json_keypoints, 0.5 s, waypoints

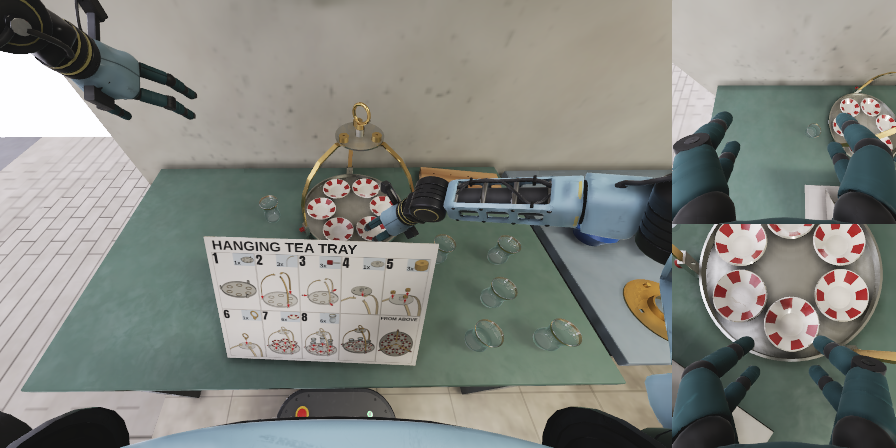R 536 -127 91, 37 23 -90, 53 -85 1, 61, tips 19 -38 131, 19 38 132, -19 37 131, -19 -36 131. L 580 329 409, 64 -1 -77, -1 -100 1, 108, tips 18 62 131, 19 -62 131, -19 -59 131, -19 59 131. Base. Head 0 52. Camera 129 1 635, 61 0 -79, 0 -100 0
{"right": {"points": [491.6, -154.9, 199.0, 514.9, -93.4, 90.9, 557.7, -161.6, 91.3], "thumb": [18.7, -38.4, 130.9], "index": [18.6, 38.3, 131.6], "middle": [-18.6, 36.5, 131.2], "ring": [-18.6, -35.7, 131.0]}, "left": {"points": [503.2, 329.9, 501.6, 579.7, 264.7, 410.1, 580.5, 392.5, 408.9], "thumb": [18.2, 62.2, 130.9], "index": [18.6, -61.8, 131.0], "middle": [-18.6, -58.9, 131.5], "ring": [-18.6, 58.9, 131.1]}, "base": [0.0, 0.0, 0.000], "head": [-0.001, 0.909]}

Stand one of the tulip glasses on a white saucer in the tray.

{"right": {"points": [468.3, -253.2, 255.7, 470.5, -192.9, 143.3, 531.5, -254.6, 144.8], "thumb": [18.7, -41.8, 131.1], "index": [18.6, 41.5, 131.7], "middle": [-18.6, 41.8, 131.3], "ring": [-18.6, -42.3, 131.1]}, "left": {"points": [503.2, 329.7, 501.6, 579.8, 264.5, 410.0, 580.5, 392.5, 408.9], "index": [18.6, -61.9, 131.3], "middle": [-18.6, -59.2, 131.9], "ring": [-18.6, 58.9, 131.0]}, "base": [0.0, -0.2, 0.000]}
